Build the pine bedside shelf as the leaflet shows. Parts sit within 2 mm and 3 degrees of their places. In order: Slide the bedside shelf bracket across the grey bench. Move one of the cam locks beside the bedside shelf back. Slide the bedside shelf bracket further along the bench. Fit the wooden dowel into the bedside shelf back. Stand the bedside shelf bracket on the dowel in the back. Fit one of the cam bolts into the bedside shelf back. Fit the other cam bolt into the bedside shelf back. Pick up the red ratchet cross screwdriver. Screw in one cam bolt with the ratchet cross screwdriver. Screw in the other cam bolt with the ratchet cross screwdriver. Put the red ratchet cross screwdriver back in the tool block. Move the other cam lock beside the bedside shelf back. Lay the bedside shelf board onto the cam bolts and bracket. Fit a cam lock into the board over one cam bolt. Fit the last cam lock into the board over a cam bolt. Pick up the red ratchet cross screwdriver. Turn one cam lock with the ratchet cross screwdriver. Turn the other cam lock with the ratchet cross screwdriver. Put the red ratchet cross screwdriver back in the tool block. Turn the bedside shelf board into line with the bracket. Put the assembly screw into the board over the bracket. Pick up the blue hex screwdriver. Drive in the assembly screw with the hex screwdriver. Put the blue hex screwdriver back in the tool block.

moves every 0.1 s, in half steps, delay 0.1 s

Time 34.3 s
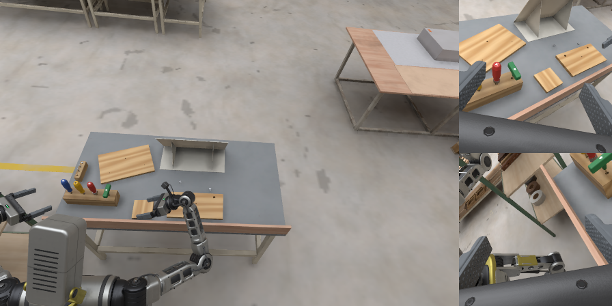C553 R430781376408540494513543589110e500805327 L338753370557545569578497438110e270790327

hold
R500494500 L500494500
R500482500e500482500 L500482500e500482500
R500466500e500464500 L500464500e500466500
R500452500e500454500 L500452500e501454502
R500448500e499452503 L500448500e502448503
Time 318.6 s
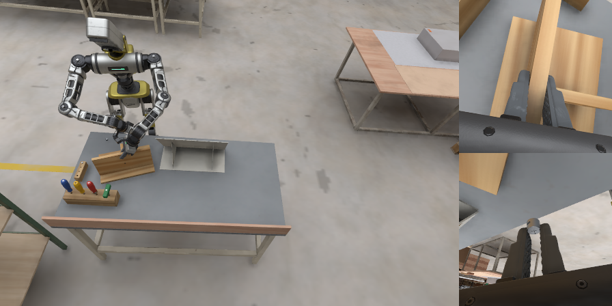C553 R384839535556577531423535553012e283796538 L372822475444580480467500594016e425777554

R488474472477488437500
R494476475474494436500
R499478475469500439500
R502480473466506441500
R506482472462516446500
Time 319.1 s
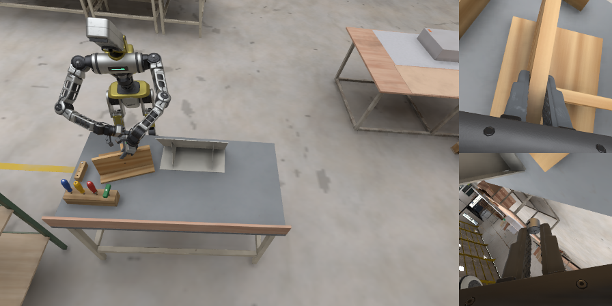C553 R381832528589539525454582533012e270809551 L372822475444580480467500594016e425777554

R509486473456524452500
R514488473452532461500
R515492474452536471500
R516498476454536484500
R514502477461534494500
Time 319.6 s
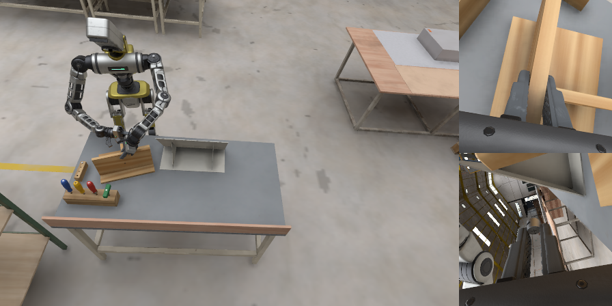C553 R383828521600504494496600500012e273824570 L372822475444580480467500594016e425777554

R513502483469530500500
R514504484473528505500
R516508481468532513500
R519506481466532517500e493490474
R516504483473526517500e473464427
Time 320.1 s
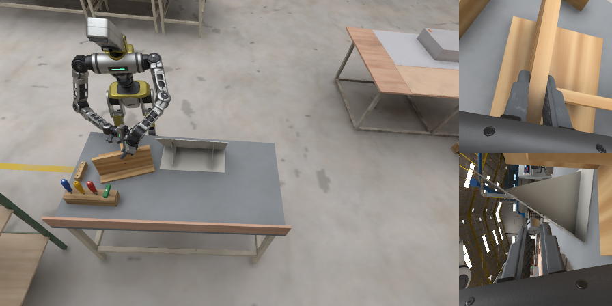C553 R387829516593498464490595470012e278829579 L372822475444580480467500594016e425777554

R507510484483520518500e473454418
R504518483487518520500e491464440
R506512487486518518500
R509512485481520523500
R514518477476526536500
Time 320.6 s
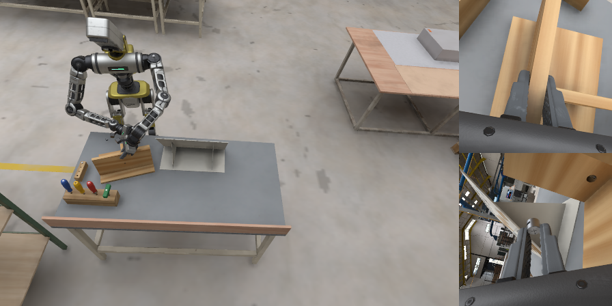C553 R390831513584504446468584456012e275821563 L372822475444580480467500594016e425777554

R518524472474532549500
R516530469477532557500
R515534467480528562500
R513538464485524563500
R510542459490520563500
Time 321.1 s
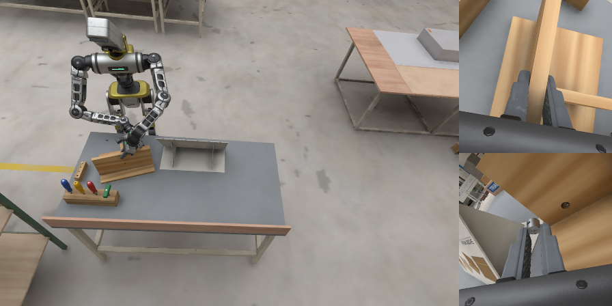C553 R395838506561522424426549454012e289816553 L372822475444580480467500594016e425777554

R503548451494518558500
R500548451497514549500
R499540461500510538500
R498528473501506525500
hold
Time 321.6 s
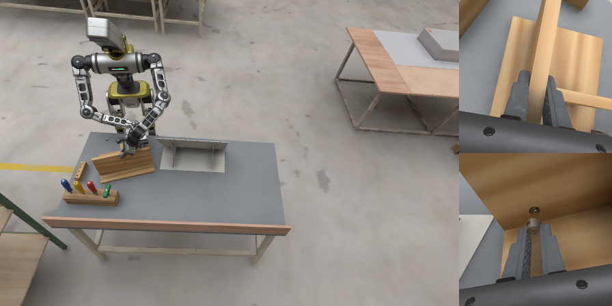C553 R396849494533540415406504465012e308811549 L372822475444580480467500594016e425777554

R500504496
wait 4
R500502500
hold
R502502499
R502502499
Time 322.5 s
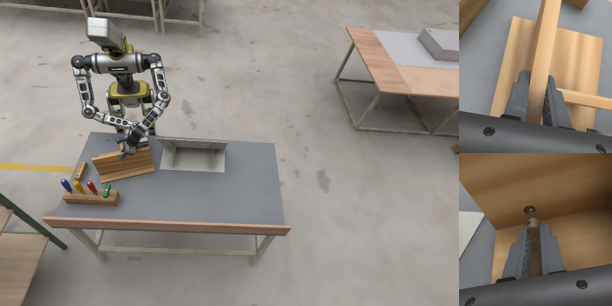C553 R396851493531542415406500466012e309811549 L372822475444580480467500594016e425777554

hold
hold
R505500490
R512498478
R511498476
R506500482
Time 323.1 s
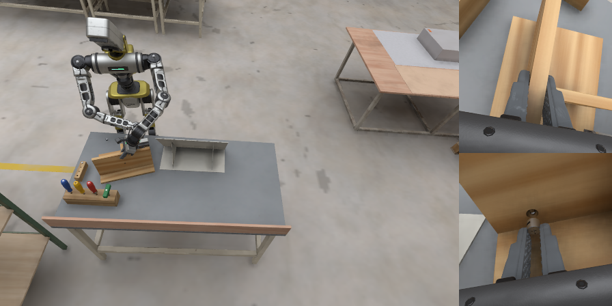C553 R397850491531542415406500466012e311810549 L372822475444580480467500594016e425777554

R504500488
R504500488
hold
hold
hold
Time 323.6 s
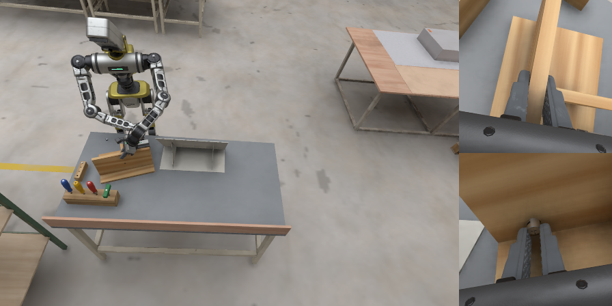C553 R398850489531542415406500466012e313809549 L372822475444580480467500594016e425777554

R500502496
R499502498
hold
R500502500
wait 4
R499502498
hold
hold
R499502498
R499500498
hold
hold
R502500499
hold
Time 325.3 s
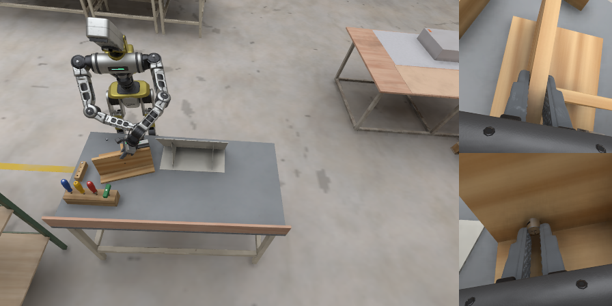C553 R398850489531542415406500466012e313809549 L372822475444580480467500594016e425777554

R504500500
R502504499
R502504499
R499506498
hold
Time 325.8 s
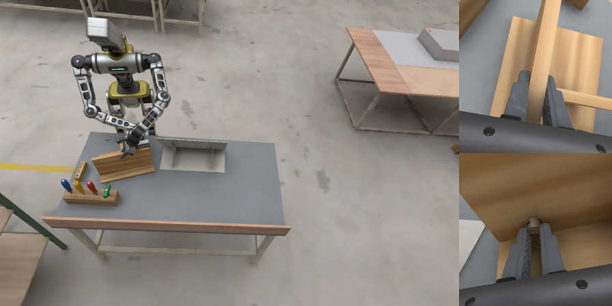C553 R399850489531542415406500466012e313809549 L372822475444580480467500594016e425777554

R496504498
hold
R496500498
hold
R499498498
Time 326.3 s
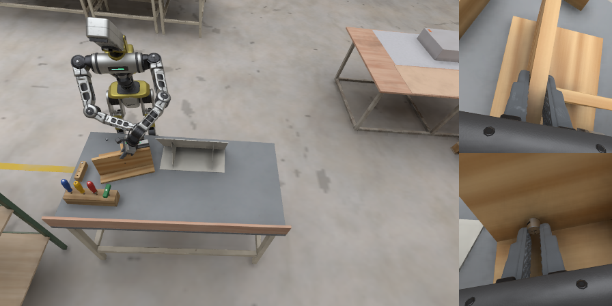C553 R398850489531542415406500466012e313809549 L372822475444580480467500594016e425777554

R502498499
R502498499
R503500498
hold
R502504499
